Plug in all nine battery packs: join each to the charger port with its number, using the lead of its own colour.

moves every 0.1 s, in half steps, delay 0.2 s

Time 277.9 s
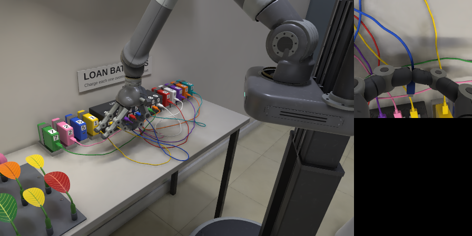C528 R460632471498600491425493434000t500487658i530623658m500507660r470622659e516484491

R409508465498482502500e458560490
R423522483500488502500e462562493
R438536498500492502500
R456538512
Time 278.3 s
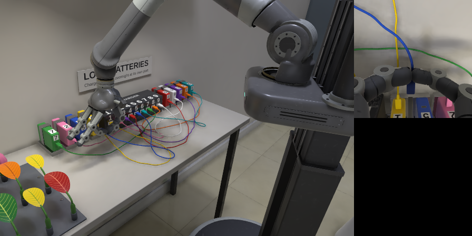C528 R442633463500600490434493425000t500487658i530623658m500507660r470622659e508493489

R473532515
R488518510
hold
hold
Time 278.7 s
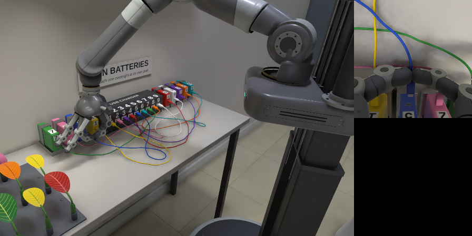C528 R431641464500600490437492423000t500487658i530623658m500507660r470622659e502506489

hold
R494502508
R489502516
R489502516
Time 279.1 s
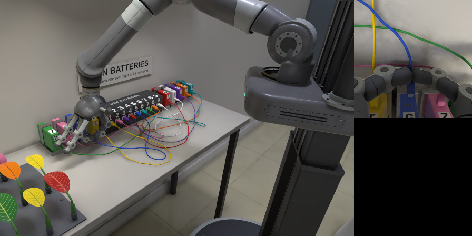C528 R431641465500600490437492423000t500487658i530623658m500507660r470622659e502506489

R490500510
R490498506
R490500506
R490500506500498498500
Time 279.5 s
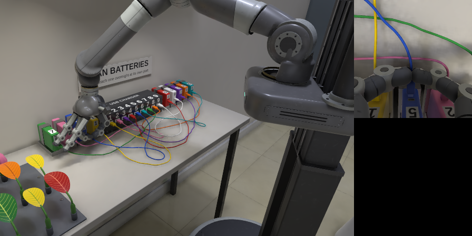C528 R428641468500600490437492423000t500487658i530623658m500507660r470622659e502508490

R490498506502496498500
R488496506502492500500
R486494509500492502500e503514514
R488496512
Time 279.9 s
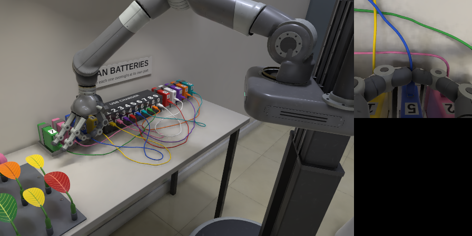C528 R427641468501600491438493421000t500487658i530623658m500507660r470622659e501510490

R492498508r500508493
hold
Rr500507493
R494498508500498500500
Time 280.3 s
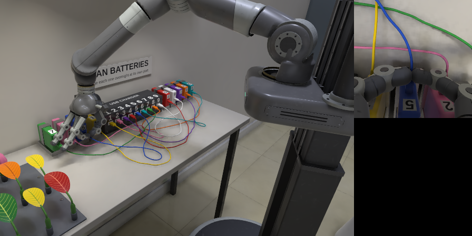C528 R426641469501600490441493420000t500487658i530623658m500507660r470625657e502512491

R490498510500496500500
R488498510500494502500r500503497
hold
R488498512502498502500
